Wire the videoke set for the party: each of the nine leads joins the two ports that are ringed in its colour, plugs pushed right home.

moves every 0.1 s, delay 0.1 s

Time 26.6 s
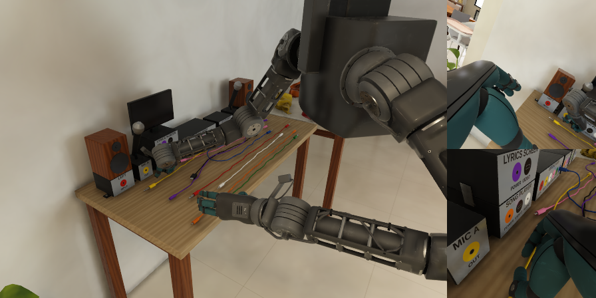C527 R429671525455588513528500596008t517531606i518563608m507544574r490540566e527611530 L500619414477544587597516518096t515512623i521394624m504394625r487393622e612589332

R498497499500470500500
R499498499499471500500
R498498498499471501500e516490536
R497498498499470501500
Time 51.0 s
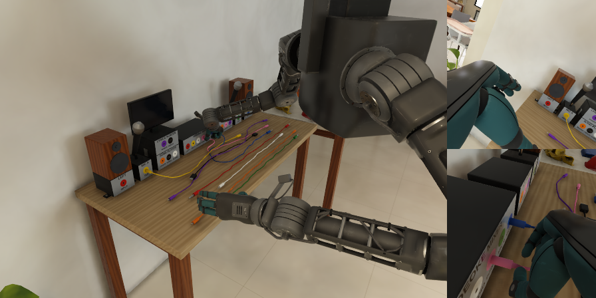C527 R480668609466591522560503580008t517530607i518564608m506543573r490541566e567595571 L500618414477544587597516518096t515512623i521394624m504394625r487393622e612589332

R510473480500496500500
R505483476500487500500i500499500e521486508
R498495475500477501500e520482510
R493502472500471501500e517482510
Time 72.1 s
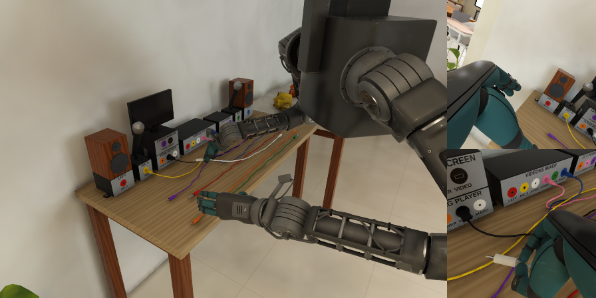C527 R474663541449585490504514599000t517536607i519553608m507544566r490542559e586610544 L500619414477544587597516518096t515512623i521394624m504394625r487393622e612589332

R477498521497528500500i501497498e462521473
R478498520496528499500e458518474 L500500500
R479498518496528499500t500504498e456514475
R481501516497527499500i500496498e457510478
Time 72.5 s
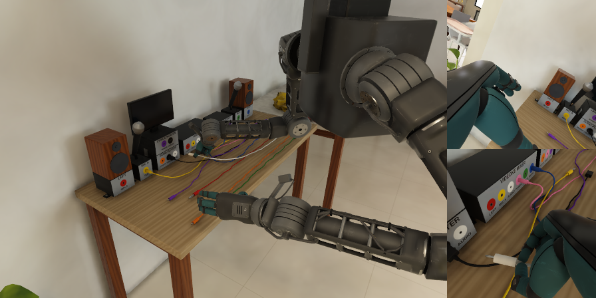C527 R465663550449586507544519588000t518536606i519553608m507544566r490542559e569618532 L500619414477544587597516518096t515512623i521394624m504394625r487393622e613589332

R482505516498520500500i500497498e463505487
R481509516499511500500
R482514516
R483517514500501500500
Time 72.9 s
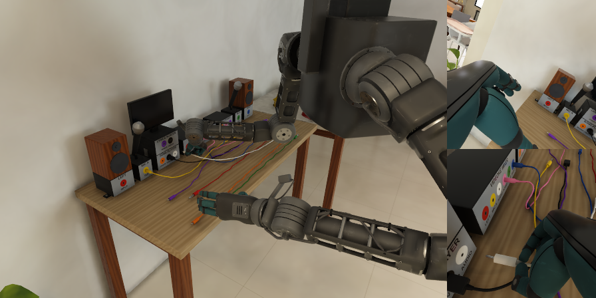C527 R457667557452586515561521577000t517537606i519553608m507544566r490542559e555619529 L500618414477544587597516518096t515512623i521394624m504394625r487393622e613589332

R486518511
R488515508i501496498r500500499
R493508505m500500499
Ri500497499
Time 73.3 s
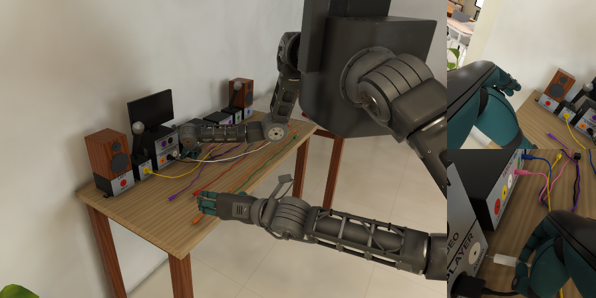C527 R451673560452586515561521577000t517536606i519553608m507544566r490542559e550618529 L500618414477544587597516518096t515512623i521394624m504394625r487393622e613589332

Rm499500500
Rm500500501r500500501
hold
R499501500
R496501503500501500500
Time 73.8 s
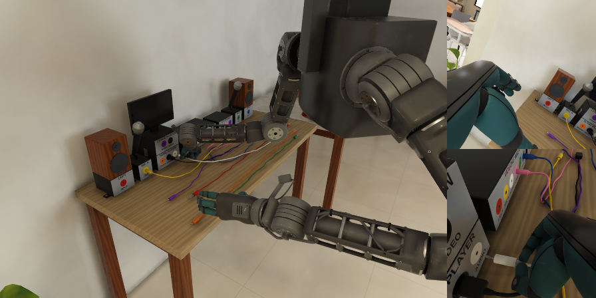C527 R451673560452586515561521577000t517537606i519553608m507544566r490542559e550618529 L500618414477544587597516518096t515512623i521394624m504394625r487393622e612589332

R491500506501502501500
R490499508
R492499506
R496500504
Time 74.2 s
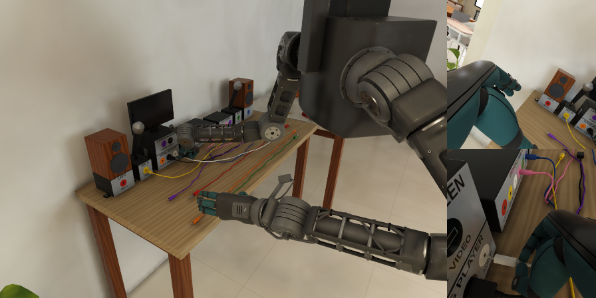C527 R448673563451586516562521576000t517537606i519553608m507544566r490542559e546618529 L500618413477544587597516518096t515512623i521394624m504394625r487393622e612589332

hold
Ri501496498
Rt501505498m500500499r500500499
R497499502t501506497i501494496m500500498r500501498
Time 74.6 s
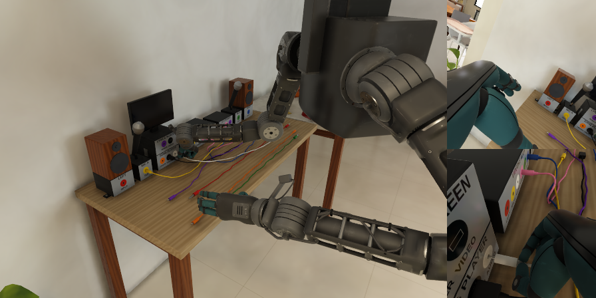C527 R448673563451586516562521576000t517537606i519553608m507544566r490542559e546618529 L500619413477544587597516518096t515512623i521394624m504394625r487393622e612589332

R493496505t502508497i502493496m500501498
R489493509t502508496i502492495m500501498r500501498
R486491512m500501498
R483489513r500500498
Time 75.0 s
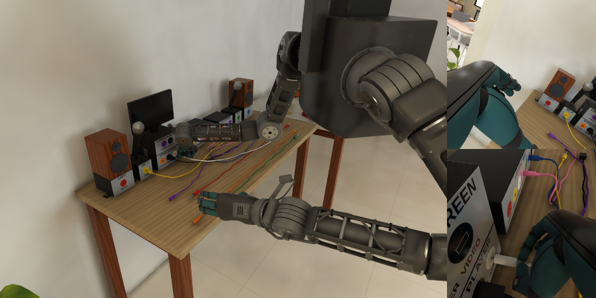C527 R447673564452586516562520575000t517537607i522553608m507545564r490543557e543617530 L501619413477544587597515518096t515512623i521394624m504394625r487393622e612589332

R482488513
R483489511
R488493505
R492498500
